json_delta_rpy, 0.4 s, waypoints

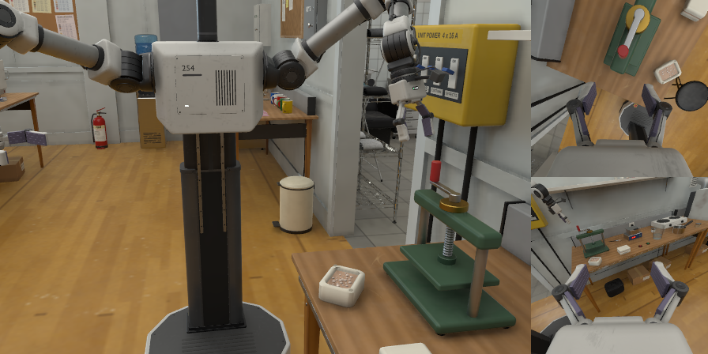R 630 -365 388, 39 92 -7, 91 -40 -9, 96. L 506 478 358, 31 17 -93, 36 -93 -5, 74. Camera 1516 -62 594, -94 16 -30, 16 99 0

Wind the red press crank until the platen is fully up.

{"right": {"position": {"x": 0.2, "y": -0.3, "z": -0.2}, "rotation": {"roll": 0.0, "pitch": -0.1, "yaw": 0.0}}, "left": {"position": {"x": 45.4, "y": 6.6, "z": -31.7}, "rotation": {"roll": 3.0, "pitch": -14.6, "yaw": 13.3}, "grip": 0.74}}
